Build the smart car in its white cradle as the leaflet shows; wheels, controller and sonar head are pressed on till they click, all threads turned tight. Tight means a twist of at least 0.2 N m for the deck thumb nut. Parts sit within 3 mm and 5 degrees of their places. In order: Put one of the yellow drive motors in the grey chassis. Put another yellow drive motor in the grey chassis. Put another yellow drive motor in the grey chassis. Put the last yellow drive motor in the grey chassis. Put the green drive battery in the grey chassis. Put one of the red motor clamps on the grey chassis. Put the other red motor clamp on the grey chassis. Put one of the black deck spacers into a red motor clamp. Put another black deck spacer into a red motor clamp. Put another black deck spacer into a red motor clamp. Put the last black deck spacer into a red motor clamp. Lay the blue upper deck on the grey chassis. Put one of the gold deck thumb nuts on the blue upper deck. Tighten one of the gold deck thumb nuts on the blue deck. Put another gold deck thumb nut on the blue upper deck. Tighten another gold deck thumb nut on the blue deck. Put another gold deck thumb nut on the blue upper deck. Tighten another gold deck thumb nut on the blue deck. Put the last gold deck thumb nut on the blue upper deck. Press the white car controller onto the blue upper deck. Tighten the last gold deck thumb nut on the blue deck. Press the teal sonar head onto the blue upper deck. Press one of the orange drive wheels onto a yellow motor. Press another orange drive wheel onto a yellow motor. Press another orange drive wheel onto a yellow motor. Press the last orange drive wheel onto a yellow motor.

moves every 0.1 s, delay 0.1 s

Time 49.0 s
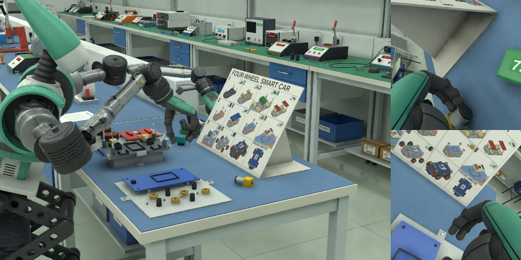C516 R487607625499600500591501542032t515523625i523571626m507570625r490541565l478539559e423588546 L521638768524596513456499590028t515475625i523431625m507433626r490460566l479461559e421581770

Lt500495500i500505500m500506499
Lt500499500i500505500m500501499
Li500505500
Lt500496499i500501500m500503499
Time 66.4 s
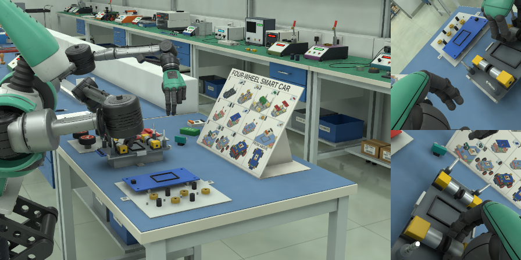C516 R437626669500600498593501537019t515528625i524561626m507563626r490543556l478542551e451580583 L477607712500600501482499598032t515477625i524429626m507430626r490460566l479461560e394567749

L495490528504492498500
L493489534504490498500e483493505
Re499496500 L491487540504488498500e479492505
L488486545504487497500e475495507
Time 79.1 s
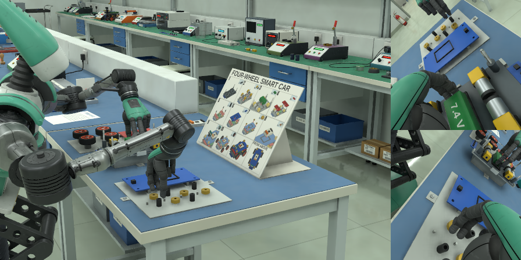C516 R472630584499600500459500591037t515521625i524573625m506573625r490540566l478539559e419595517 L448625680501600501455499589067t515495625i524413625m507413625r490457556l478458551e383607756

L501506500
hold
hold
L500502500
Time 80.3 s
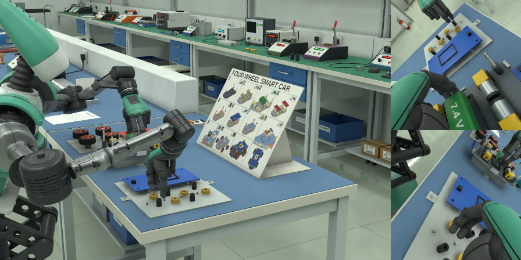C516 R472630584499600500459500591037t515521625i524573625m506573625r490540566l478539559e419595517 L449622680505600500457502590067t514494624i524412625m507412625r490457556l478458551e383607756

Lt502484499
hold
L499500500500499500500
L499503500
L499505501499498500500
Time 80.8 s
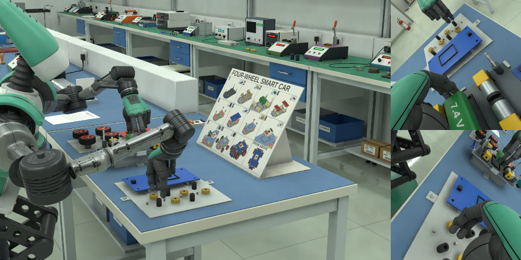C516 R472630584499600500459500591037t515521625i524573625m506573625r490540566l478539559e419595517 L449622680505600500456502590067t515494624i524412625m507412625r490457556l478458551e383607756

L499506501
L498505501
L497503500
L498502500
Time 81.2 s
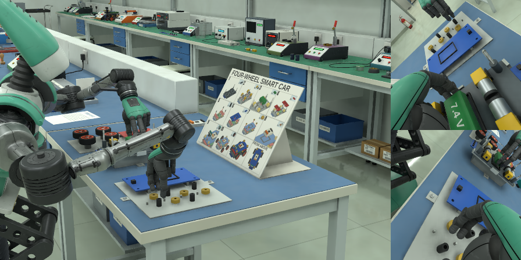C516 R472630584499600500459500591037t515521625i524573625m506573625r490540566l478539559e419595517 L448624680505600499455503589067t515494624i524412625m507412625r490457556l478458551e381607756

L500503500500500501500
L501504500500500503500
L501504500501500504500
L501504500501500503500
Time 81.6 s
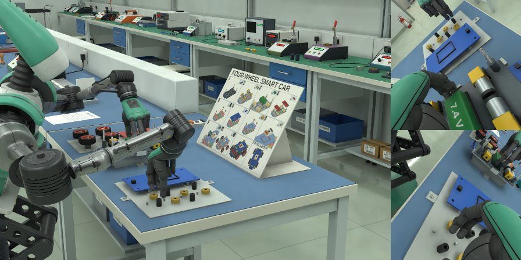C516 R472630584499600500459500591037t515521625i524573625m506573625r490540566l478539559e419595517 L448626680504600500455502589067t515494624i524412625m507412625r490457556l478458551e381607756

L501504500500500502500
L500504500
L500504500500500501500
hold
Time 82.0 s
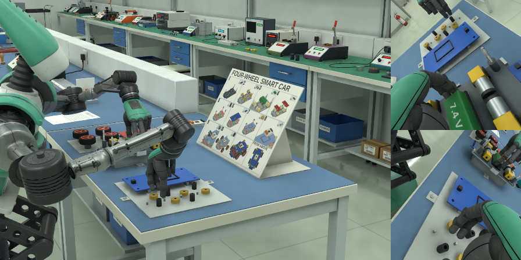C516 R472630584499600500459500591037t515521625i524573625m506573625r490540566l478539559e419595517 L448626680500600500455500589067t515494624i524412625m507412625r490457556l478458551e382608755

hold
Lt501488500i499506500m500506500
Lt500496500i500502500m500502500
Lt500501500i500499500m500499500
L500502500t500501500i500499500m500499500
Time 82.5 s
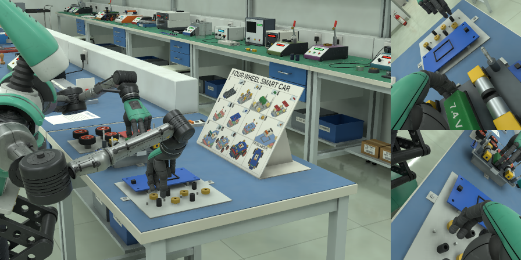C516 R472630584499600500459500591037t515521625i524573625m506573625r490540566l478539559e419595517 L448627680500600500455500589068t515496624i524412625m507412625r490457556l478458551e383608755

L500497500t500501500i500498500m500498500
L499490500t500502500i500497500m500497500
L499481500t500506500i500494500m500494500r500501501l500501501
L499475500t500504500i500496500m500496500r500500503
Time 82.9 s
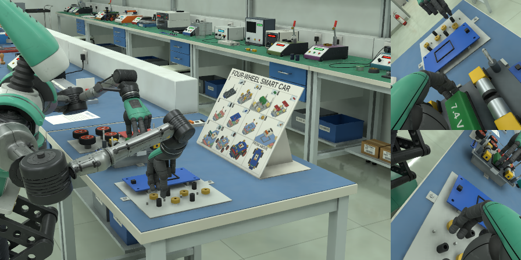C516 R473630584499600500459500591037t515521625i524573625m506573625r490540566l478539559e419595517 L448624680500600500455500589074t515498624i524409625m507409625r490457556l478458551e383608755

L500477500r500502506l501502505
L500483500r500501503l501501504
L500491500m499500500r500503504
Lr500502504l500500502
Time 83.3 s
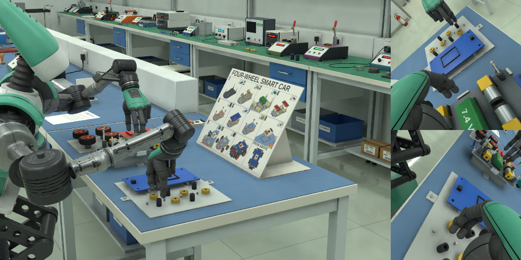C516 R472630584499600500459500591037t515521625i524573625m506573625r490540566l478539559e419595517 L448616680500600500455500589080t515501624i524406625m507406625r490459561l478460555e387606754

hold
Ll500500502
Lr500499501
L500497500t500492500i500506500m500506500r500499502l501500503
L500490500t500487500i500511500m500511500
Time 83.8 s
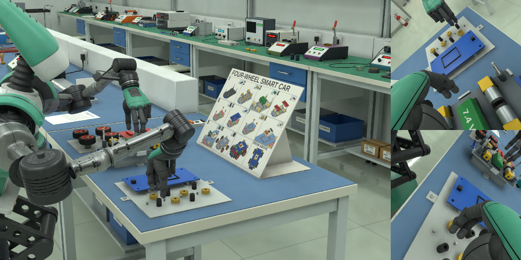C516 R472630584499600500459500591037t515521625i524573625m506573625r490540566l478539559e419595517 L448616680500600500455500589080t515501624i524406625m506406625r490460565l478460558e387606754

L499480501t500486500i500512500m500512500
L499469501500499500500t500487500i500512500m500512500e512488498
L498467507500494500500t500499500i500503500m500504500
L497475517500487500500t500496500i500502500m500502500r500500499l500500499
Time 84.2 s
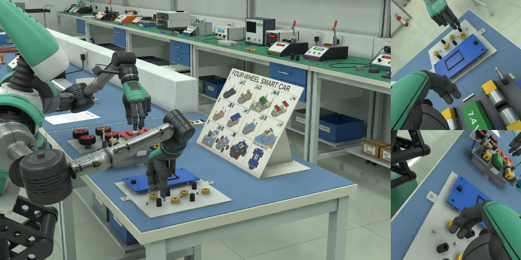C516 R472630584499600500459500591037t515521625i524573625m506573625r490540566l478539559e419595517 L448609680500600500454500589051t515486624i524420625m506419625r490460567l479461560e390603754

L494490532500478500500t500500501i500502500m500502500
L491504544500470500500t500496500i500505500m500505500
L490514551500465500500t500496500i500505500
L489517553500463500500t500495500i500502500m500501500
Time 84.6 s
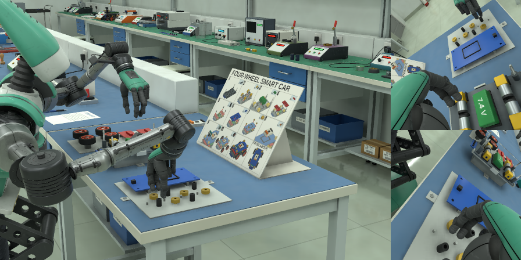C516 R473630584499600500459500591037t515521625i524573625m506573625r490540566l478539559e419595517 L447603692500600500432500573045t515484625i524423625m506423625r490460566l479461559e378598759

L489518554501462501500t501490498i500504499m500504499r500500498l500500499
L489518555501462501500t500499500i500501500m500501500r500500501l500500501e430451487
L489518555501461500500r500500501e443458481
L488517556500461500500e454468480
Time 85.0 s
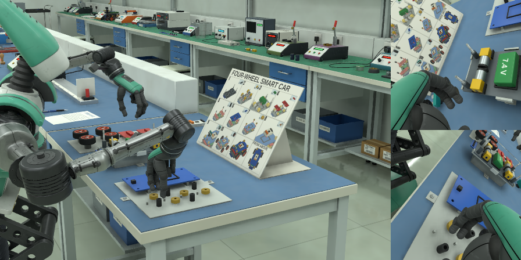C516 R472630584499600500459500591037t515521625i524573625m506573625r490540566l478539559e419595517 L442610714499600500404499529033t516476624i524428625m506427625r490460565l478461559e347580759

L488518554500462500500
L488518553501463500500
L490521545501469500500
L493523533501477500500
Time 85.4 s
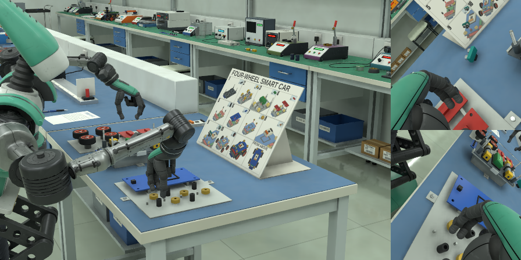C516 R472630584499600500459500591037t515521625i524573625m506573625r490540566l478539559e419595517 L438617736500600500403500476037t515479624i524427625m506427625r490460566l478461560e332569752

L496523519501486500500
L498519508
L499512501
hold
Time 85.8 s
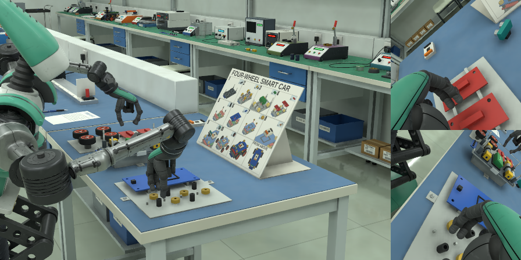C516 R472630584499600500459500591037t515521625i524573625m506573625r490540566l478539559e419595517 L436626745500600501411500455037t515479624i524427625m506427625r490460566l478461560e331566750

hold
hold
L500506500t500495500i500505500m500505500
L500512500
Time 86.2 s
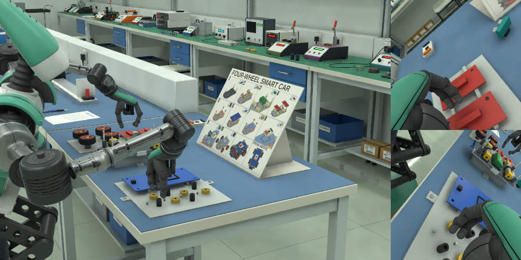C516 R472630584499600500459500591037t515521625i524573625m506573625r490540566l478539559e419595517 L435628745500600501411500455037t515479624i524427625m506427625r490460566l478461560e331566751

L500515500t500495500i500505500m500505500
L500514500t500496500i500505500m500505500
L500511500t500496500i500505500m500505500
L500507500t500496500i500505500m500505500
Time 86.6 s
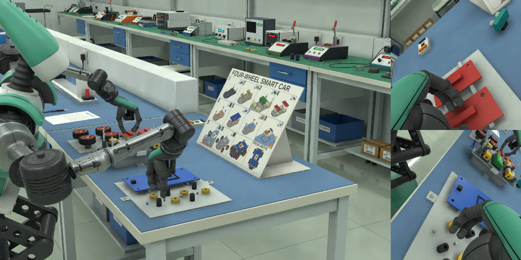C516 R472630584499600500459500591037t515521625i524573625m506573625r490540566l478539559e419595517 L435633745500600501411500455023t515473624i524434626m506434625r490460566l478461560e332567751

Lt500496500i500505500m500505500
Lt500496500i500505500m500505500
L500501500t500495500i500506500m500505500
Lt500495500i500501500m501500500
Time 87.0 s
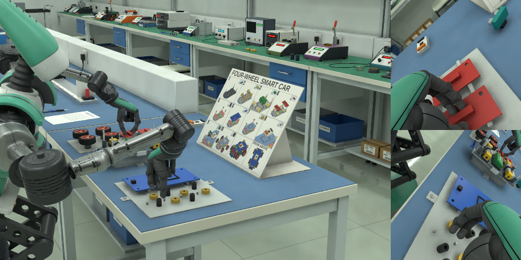C516 R472630584499600500459500591037t515521625i524573625m506573625r490540566l478539559e419595517 L435634745500600501411500455014t515469625i524440626m506440626r490460566l478461560e332567751

Lt500495500m500499500
Lt500494500
L500501500t500497499i499504499m500502499
L500500500t501493497i499508498m500505498r500500498l501500498
L500495500t501488495i498510497m500508497r500500497
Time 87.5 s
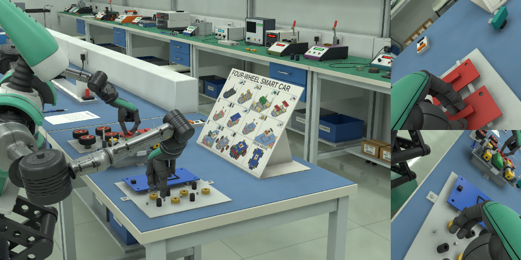C516 R472630584499600500459500591037t515521625i524573625m506573625r490540566l478539559e419595517 L435634745500600501411500455009t515465625i524441626m506440625r490460566l478461560e332567752

L500487499t501486495r500500497l501500497
L503474495r500500497
L506465488r500500497l501500498
L513461475t502486495r500500497l500500498
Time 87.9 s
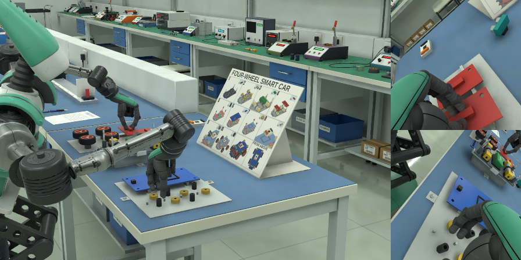C516 R472630584499600500459500591037t515521625i524573625m506573625r490540566l478539559e419595517 L436628744500600501411500455007t515464624i523442625m507442625r490460562l479461556e332567751

L518463465r500500497l500500498
L520470462
L519478465r500499497l500499498
L518483468e570568516
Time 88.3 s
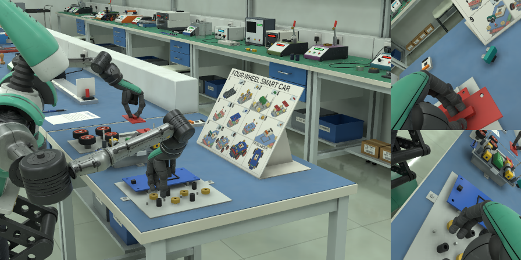C516 R472630584499600500459500591037t515521625i524573625m506573625r490540566l478539559e419595517 L443614730500600501411500455007t515464624i523442625m507442625r490460559l479460554e343575758

L520485463499499500500e584567503
L525485453r500499498l500499498e592546490
L528483445e589516481
L530482441501501501500e579490476
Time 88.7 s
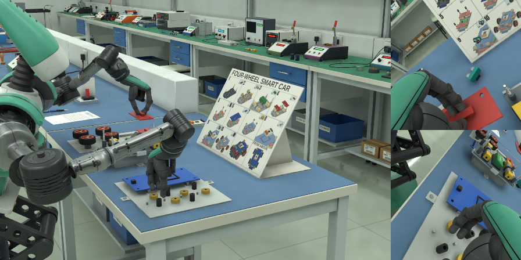C516 R472630584499600500458500591037t515521625i524573625m506573625r490540566l478539559e419595517 L452608714499600500411499454007t515464624i523442625m507442625r490459557l478459552e375599759

L528482444501502500500r499498499e563473474
L525486450e547469476
L518497463e528474483
L511511478e511484492
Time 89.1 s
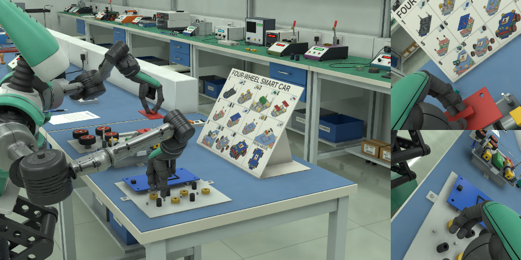C516 R473630583499600500459500591037t515521625i524573625m506573625r490540566l478539559e419595517 L463602692499600501410500456007t515464624i523442625m507442625r490457556l478458551e401591749

L504519491e499494500
L501518498e495498503
L499511500e495499503
L500504500500500500500
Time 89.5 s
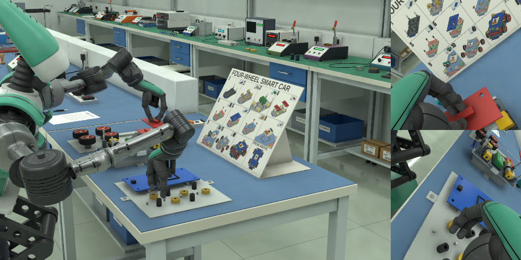C516 R472630584499600500459500591037t515521625i524573625m506573625r490540566l478539559e419595517 L465609688499600501410500455007t515464624i523442625m507442625r490457556l478458551e404587747

hold
hold
hold
L499501500499499499500
L498502500499498498500
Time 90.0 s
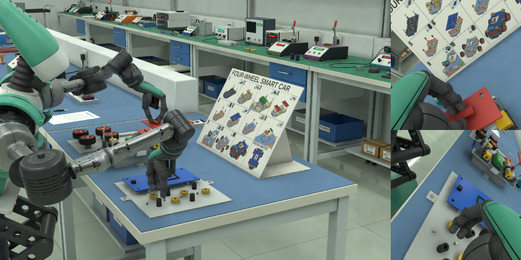C516 R473630584499600500459500591037t515521625i524573625m506573625r490540566l478539559e419595517 L465609688499600501410499455007t515464624i523442625m507442625r490457556l478458551e403587748

L498503500499498498500
L499503500
L500504500
L500504500
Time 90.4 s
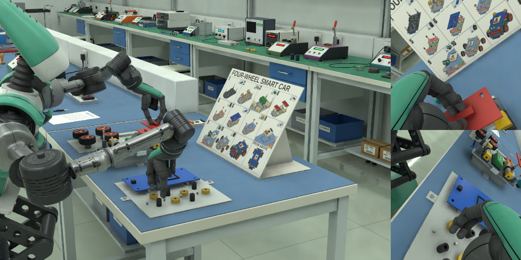C516 R472630584499600500459500591037t515521625i524573625m506573625r490540566l478539559e419595517 L464611688501600500411501454007t515464624i523442625m507442625r490457556l478458551e402588748

L499504500
L499504501
hold
hold
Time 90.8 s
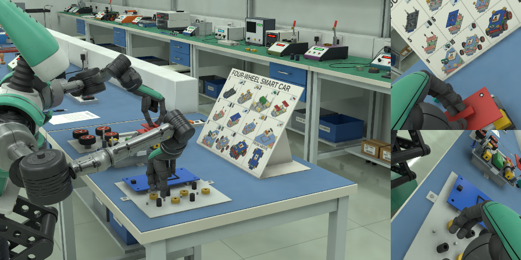C516 R472630584499600500459500591037t515521625i524573625m506573625r490540566l478539559e419595517 L464612688501600500411501454007t515464624i523442625m507442625r490457556l478458551e402589748

hold
L500502500
L500506500
L500510500499500501500
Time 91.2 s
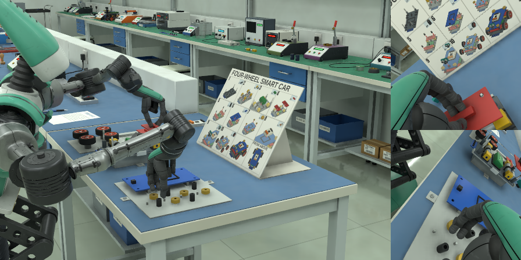C516 R472630584499600500459500591037t515521625i524573625m506573625r490540566l478539559e419595517 L464613688501600500411501454007t515464624i523442625m507442625r490457556l478458551e402589749

L499513500
L499513499
L500511499
L500507500
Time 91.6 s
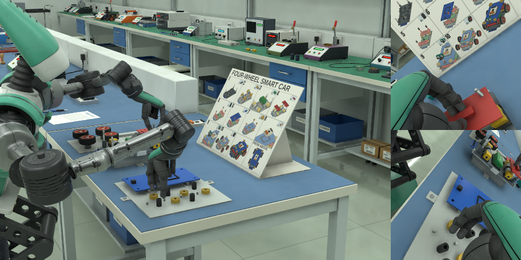C516 R472630584499600500459500591037t515521625i524573625m506573625r490540566l478539559e419595517 L464618688500600499411499454007t515464624i523442625m507442625r490457556l478458551e401591749

L500504500
hold
L500500500
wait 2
Lt501493498i500504499m499503499
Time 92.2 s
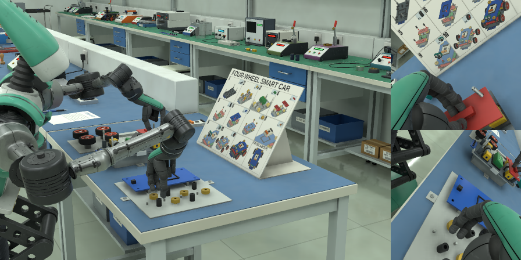C516 R472630584499600500459500591037t515521625i524573625m506573625r490540566l478539559e419595517 L464620688500600499411500454007t515464624i523442625m507442625r490457556l478458551e401592749

Lt501500500i500501500m500501500
Lt500501500i500499500m500499500
L500499500t500501500i499498500m500498500
L500494500t500501500i500497500m500497500
L499487500t500502500i500497500m500497500
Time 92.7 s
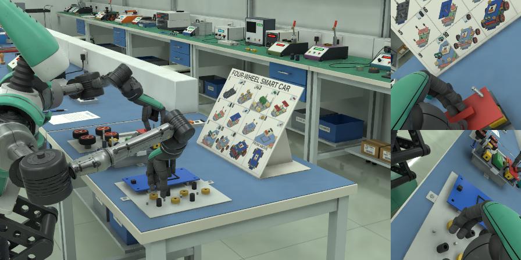C516 R472630584499600500459500591037t515521625i524573625m506573625r490540566l478539559e419595517 L464620688500600499411500454011t515467624i523441626m506440625r490457556l478458551e401592749

L499477501t500508500i500492500m500492500r500502504l500501503
L498471504t500512500i500488500m500488500
L497474513r500502507l501502506e492488505
L495483526t500506500m500495500e479492512
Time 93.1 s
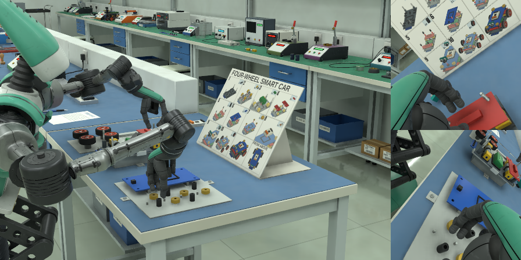C516 R472630584499600500459500591037t515521625i524573625m506573625r490540566l478539559e419595517 L464612689500600499411500454027t515474624i523432626m506432625r490459559l478459553e402589749

L492497542500500501500r500500504l500500503e462499520
L489509553501501501500r500500502l500500502
L488517560r500500502
L488518561r500500502
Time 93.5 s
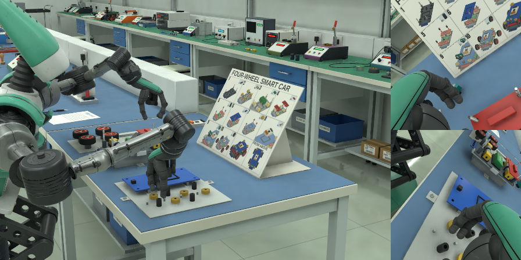C516 R473630584499600500459500591037t515521625i524573625m506573625r490540566l478539559e419595517 L461610704499600499411499454038t515479624i523427626m506427625r490460564l478461558e388588756

L488518561l501500501
L487518561
L487518561
L488518560
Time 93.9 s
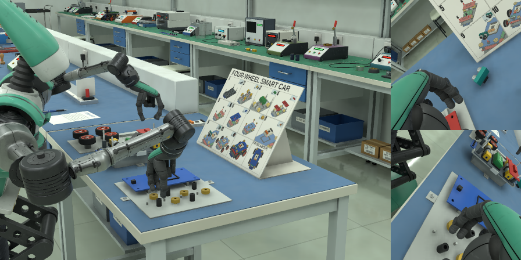C516 R472630584499600500459500591037t515521625i524573625m506573625r490540566l478539559e419595517 L457617729499600499411499455038t515480624i523427626m506427625r490460566l479461559e364589761

L491520550
L493520539501500500500
L496516523
L498511511
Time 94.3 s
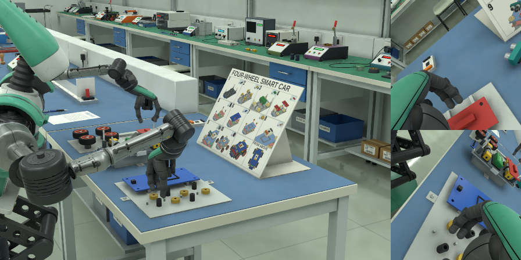C516 R472630584499600500459500591037t515521625i524573625m506573625r490540566l478539559e419595517 L453625749499600500411499455038t515480624i523427626m506427625r490460566l479461560e349587760

L499506502
hold
hold
hold
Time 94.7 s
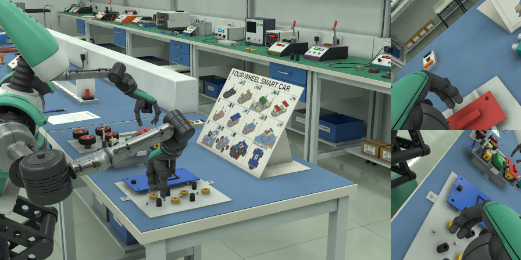C516 R472630584499600500459500591037t515521625i524573625m506573625r490540566l478539559e419595517 L452628752499600500411499455038t515480624i523427626m506427625r490460566l479461560e348586760

hold
hold
L501500499
hold
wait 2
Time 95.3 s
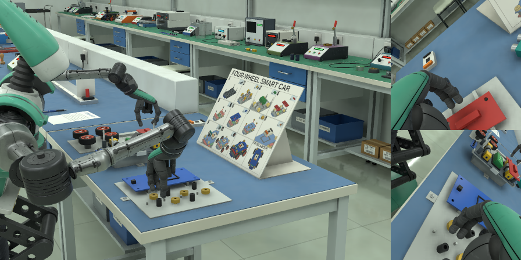C516 R472630584499600500459500591037t515521625i524573625m506573625r490540566l478539559e419595517 L452628752499600500411499454038t515480624i523427626m506427625r490460566l479461560e348586760

L499505501t500495500i500507500m500505500
L499511501
L499514501t500495500i500507499m500505500
L500513500t500495500i500507499m500505500
L500510500t500496500m500505500
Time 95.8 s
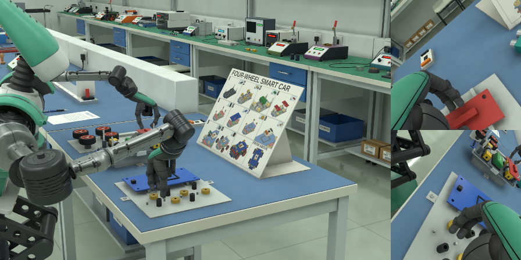C516 R472630584499600500459500591037t515521625i524573625m506573625r490540566l478539559e419595517 L452632752499600500411499454027t515475624i523434626m506432625r490460566l479461560e347586760

L500507500t500495500i500504500m500505500
Lt500495500i500504500m500505500
Lt500495500i500504500m500505500
Lt500495500i501500500m500505500
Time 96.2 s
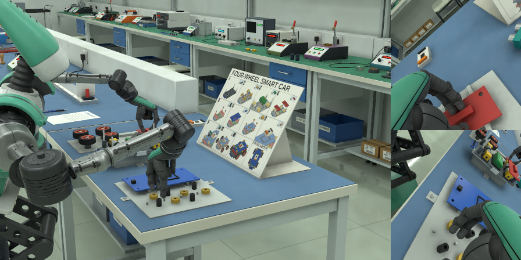C516 R472630584499600500459500591037t515521625i524573625m506573625r490540566l478539559e419595517 L452635752499600501411500454016t515470625i523440625m506438625r490460566l479461560e347586760

Lt500495500i500499500m500505500
Lt500494500m500500499
Lt500498499m500502499
Lt500494498i500503499m500504498r500500499l500500499
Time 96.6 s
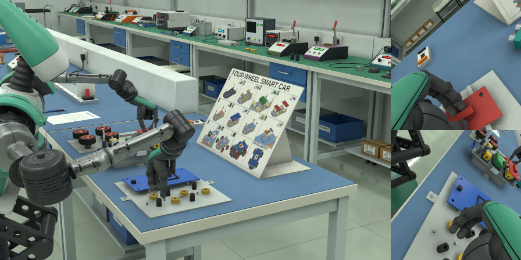C516 R472630584499600500459500591037t515521625i524573625m506573625r490540566l478539559e419595517 L452635752499600500411499454010t515465625i524440625m506440626r490460566l479461560e347586760

L500500500t501489496i499506498m499508497r500500497l500500497
L500494500t501485495i499507498m499509497
L500486500500501500500r500500497l501499497
L499475497500503500500r500500497
L498469493500507500500l501499498
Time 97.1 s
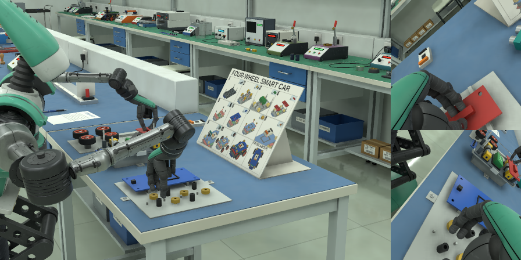C516 R473630584499600500459500591037t515521625i524573625m506573625r490540566l478539559e419595517 L452633752499600500411499455007t515464624i524441625m506442626r490460563l479460556e347586760

L496471485500516500500r500500497l500500498e495501500
L494478478500526500500
L492484471500533500500r500499497l500500498
L491488468500536500500
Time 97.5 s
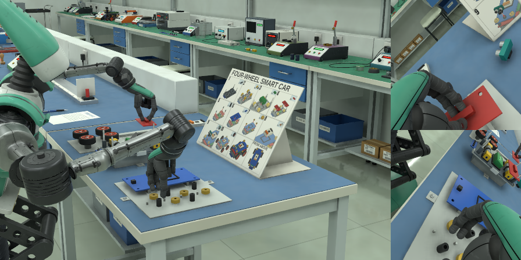C516 R472630584499600500459500591037t515521625i524573625m506573625r490540566l478539559e419595517 L451622747499600500403499474007t515464624i524441625m506442626r490460560l479460554e346586759

L491490466500538500500
L492490466500538500500r500499498l500499498
L492489466500538500500
L492489466499538500500
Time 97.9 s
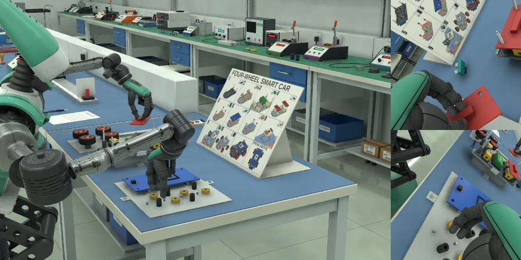C516 R472630584499600500459500591037t515521625i524573625m506573625r490540566l478539559e419595517 L447618734500600501403499524007t515464624i524441625m506442626r490459557l478459552e345586759

L491490466499539500500
L491490466499539500500
L491490466500538500500
L492490467500538501500
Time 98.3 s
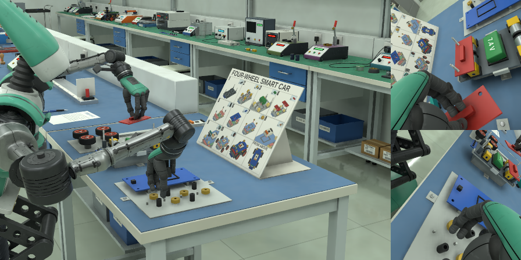C516 R472630584499600500459500591037t515521625i524573625m506573625r490540566l478539559e419595517 L444613720501600501429500570007t515464624i524441625m506442626r490458556l478459551e351587760

L492490467500538501500
L492490467499538501500e540501500
L491490467499538501500e539499498
L491489467500538500500
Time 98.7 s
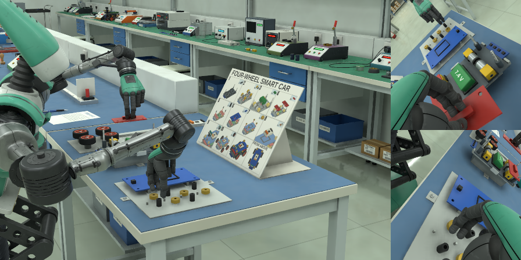C516 R473630584499600500459500591037t515521625i524573625m506573625r490540566l478539559e419595517 L441609707501600500474500597007t515464624i524441625m506442626r490458556l478459551e366588761

L491490466500538500500
L492490466500537500500
L492490467500537501500
L492489467500537501500
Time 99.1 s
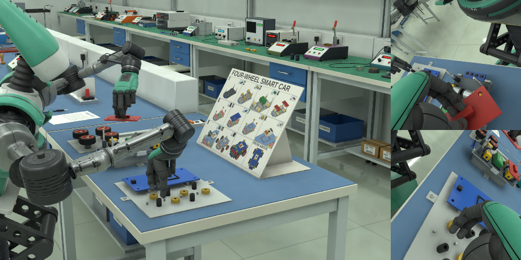C516 R472630584499600500459500591037t515521625i524573625m506573625r490540566l478539559e419595517 L437605693501600500527500596007t515464624i524441625m506442626r490458556l478459551e383588757

L492489467500538501500e549497476
L492491467500537500500e545494473
L493495470500534500500e539495473
L493500475500529500500
